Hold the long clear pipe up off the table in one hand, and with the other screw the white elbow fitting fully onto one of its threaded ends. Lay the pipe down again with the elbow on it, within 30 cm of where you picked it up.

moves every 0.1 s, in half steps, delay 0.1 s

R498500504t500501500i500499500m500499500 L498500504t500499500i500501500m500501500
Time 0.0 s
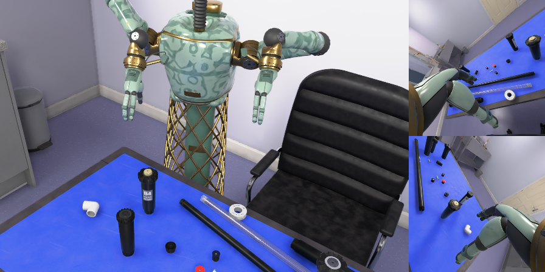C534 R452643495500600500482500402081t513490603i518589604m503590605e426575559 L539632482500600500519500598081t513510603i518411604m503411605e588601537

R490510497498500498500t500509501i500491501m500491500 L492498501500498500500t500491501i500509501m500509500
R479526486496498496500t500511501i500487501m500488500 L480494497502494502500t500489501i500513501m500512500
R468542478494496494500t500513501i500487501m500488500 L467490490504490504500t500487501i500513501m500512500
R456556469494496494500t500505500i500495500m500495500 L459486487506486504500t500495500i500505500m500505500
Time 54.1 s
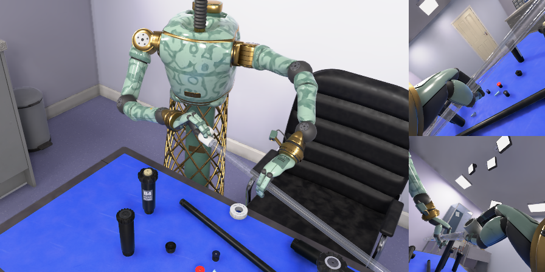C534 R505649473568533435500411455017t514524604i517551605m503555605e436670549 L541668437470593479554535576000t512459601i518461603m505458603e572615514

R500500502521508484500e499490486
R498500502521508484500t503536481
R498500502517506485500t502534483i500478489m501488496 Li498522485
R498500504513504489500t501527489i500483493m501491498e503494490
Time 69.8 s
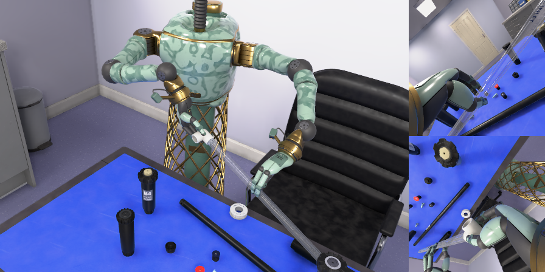C534 R502650474568532434496591541019t513523604i518553605m504556605e432627525 L539667439469593480557535574015t513475604i518448605m503447605e571614514

R498500504515508485500t504535483i499475488m500486495
R498500506519510481500t505537481i499474487m501485494
R498502506520510479500i500475488
R498502506515510483500
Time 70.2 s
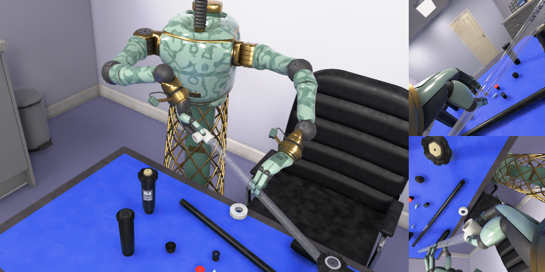C534 R502650474568533434506587549018t511523604i517551605m503556605e432629525 L539667439469593481557535574015t513475604i519448605m503447605e571614514

R498500504511508489500t508537481m500484494
R500498504506504494500 L500496506
hold
R498500506500500498500t511537481i499477489
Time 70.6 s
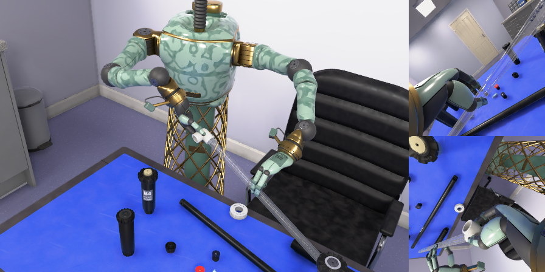C534 R502650474567533434516581556018t508523604i517550605m504557605e431631526 L539667439469593481557535574015t513475604i519448605m503447605e571614514

hold
R498500504500502498500
R498500504509506489500t511538480
R498500506517510481500
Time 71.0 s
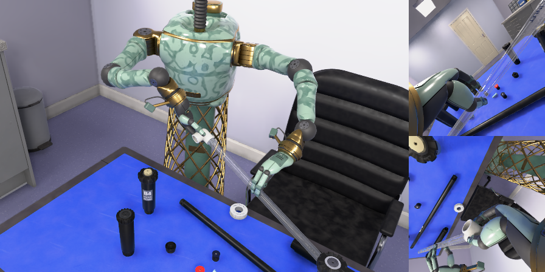C534 R502650474567532434517581556018t509523604i519550605m505557605e431631526 L539667439469593481557535574015t513475604i519448605m503447605e571614514

R498500506519510481500
R498500506515508485500
Rt512538480m499483493
R498500504502502496500
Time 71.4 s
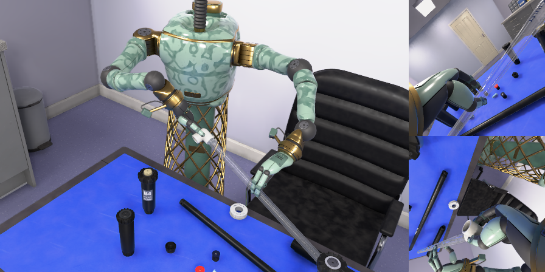C534 R502651474567532434530570565018t509523604i519550605m505557605e431633526 L539667439469593481558534574014t513474604i519448606m503447605e571614514

hold
Rt514538480
R498498506502502498500
R498498506511506489500
